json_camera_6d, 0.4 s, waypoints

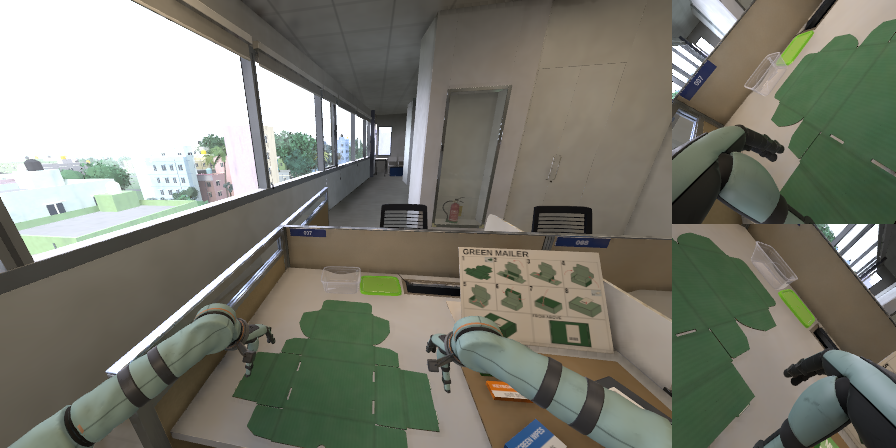R 247 345 541, 3 95 33, 2 -33 95, 81, tips 13 -10 103, 18 89 104, 3 90 105. L -196 342 585, 3 94 33, -31 32 -90, 81, tips 13 10 103, 18 -89 104, 3 -90 105. Base. Head 9 9. Camera 616, -3 -94 -33
{"right": {"position": [0.247, 0.345, 0.541], "rotation": [-0.999, 0.023, 0.031, 0.022, -0.326, 0.945], "gripper": 0.081, "thumb": [0.013, -0.010, 0.103], "index": [0.018, 0.089, 0.104], "middle": [0.003, 0.090, 0.105]}, "left": {"position": [-0.196, 0.342, 0.585], "rotation": [0.951, 0.077, -0.299, -0.308, 0.319, -0.896], "gripper": 0.081, "thumb": [0.013, 0.010, 0.103], "index": [0.018, -0.089, 0.104], "middle": [0.003, -0.090, 0.105]}, "base": [0.000, 0.000, 0.000], "head": [0.166, 0.159]}

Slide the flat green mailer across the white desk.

{"right": {"position": [0.206, 0.384, 0.573], "rotation": [-0.999, 0.032, 0.004, -0.007, -0.334, 0.943], "gripper": 0.081, "thumb": [0.013, -0.010, 0.103], "index": [0.018, 0.089, 0.104], "middle": [0.003, 0.090, 0.105]}, "left": {"position": [-0.166, 0.374, 0.635], "rotation": [0.942, 0.084, -0.325, -0.334, 0.326, -0.884], "gripper": 0.081, "thumb": [0.013, 0.010, 0.103], "index": [0.018, -0.089, 0.104], "middle": [0.003, -0.090, 0.105]}, "base": [0.000, 0.000, 0.000], "head": [0.166, 0.159]}
